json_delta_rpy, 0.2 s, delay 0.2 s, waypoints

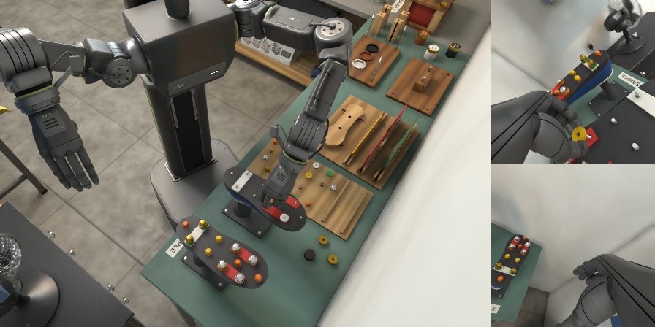R 433 -369 476, 0 0 -100, 100 0 0, 81, tips 13 -10 103, 18 89 104, 3 90 105, -11 90 102, -24 88 86. L 571 -29 225, -1 1 -100, -37 93 1, 16, tips 13 -24 105, 20 -53 105, 5 -52 105, -9 -35 52, -18 -34 47. Base. Camera 891 -315 1015, -47 30 -83, 52 85 2

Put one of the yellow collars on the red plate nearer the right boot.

{"right": {"position": {"x": 0.0, "y": 1.2, "z": 0.2}}, "left": {"position": {"x": 2.8, "y": -8.4, "z": -16.6}, "rotation": {"roll": -0.2, "pitch": -0.3, "yaw": 0.3}, "grip": 0.02, "thumb": {"thumb_x": 1.0, "thumb_y": -5.5, "thumb_z": -1.4}, "index": {"index_x": -0.6, "index_y": 3.2, "index_z": -0.8}, "middle": {"middle_x": 0.0, "middle_y": 2.1, "middle_z": -0.8}, "ring": {"ring_x": 0.8, "ring_y": 0.9, "ring_z": 0.6}, "little": {"little_x": -0.4, "little_y": 1.0, "little_z": 0.8}}, "base": {"forward": -0.2, "left": 0.2, "turn_left": 0.0}}
